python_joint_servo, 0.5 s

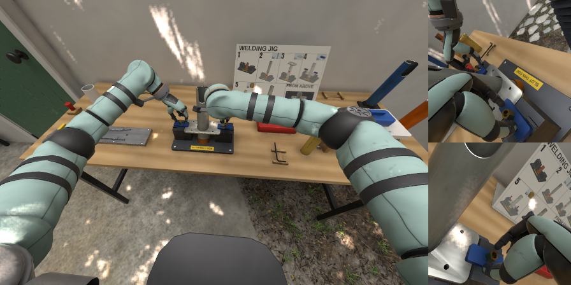R joints 87 25 -73 83 82 -111 133, 570 0 926, 0 0 -100, 94 -35 0, 14, tips 12 21 104, 13 59 105, 5 36 60. L joints 65 43 -36 66 130 -106 -35, 571 184 927, 1 0 -100, 12 99 0, 15, tips 13 -20 104, 13 -58 105, 5 -36 60. Torso joints 235. Base. Head 5 45. Camera 145 8 1351, 60 6 -79, 8 -100 -1
right.servo_j([1.527, 0.432, -1.282, 1.455, 1.426, -1.944, 2.316])
right.gripper.move(0.014)
right.move_thumb(0.012, 0.021, 0.104)
right.move_index(0.013, 0.059, 0.105)
right.move_middle(0.005, 0.036, 0.060)
left.servo_j([1.139, 0.749, -0.630, 1.154, 2.274, -1.852, -0.615])
left.gripper.move(0.015)
left.move_thumb(0.013, -0.020, 0.104)
left.move_index(0.013, -0.058, 0.105)
left.move_middle(0.005, -0.036, 0.060)
torso.move(0.235)
base.move(0.000, 0.000, 0.000)
head.move(0.080, 0.780)

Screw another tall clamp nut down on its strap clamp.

right.servo_j([1.476, 0.507, -1.245, 1.541, 1.305, -1.743, 1.979])
right.gripper.move(0.015)
right.move_thumb(0.013, 0.020, 0.104)
right.move_middle(0.005, 0.036, 0.062)
left.servo_j([1.061, 0.819, -0.615, 1.333, 2.103, -1.632, -0.398])
left.move_thumb(0.012, -0.019, 0.104)
left.move_middle(0.005, -0.037, 0.063)
head.move(0.078, 0.783)
